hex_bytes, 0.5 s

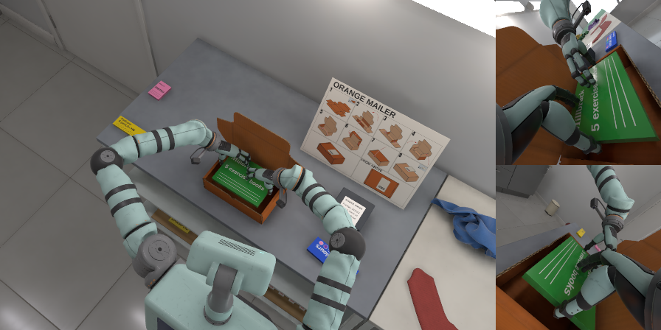R 55 1389 696, -15 98 10, -81 -18 56, 76, tips 13 -5 104, 18 84 105, 4 84 105. L -28 1390 778, 17 98 -2, -98 17 8, 76, tips 12 5 104, 18 -84 105, 3 -84 105. Base. Camera 2300, 1 87 48, 100 -1 0

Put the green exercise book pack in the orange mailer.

7E7789AB88008008003B27F27FE8018008008008008008007F686FABF8008008003EE80E7F0804800800800800800800800800800
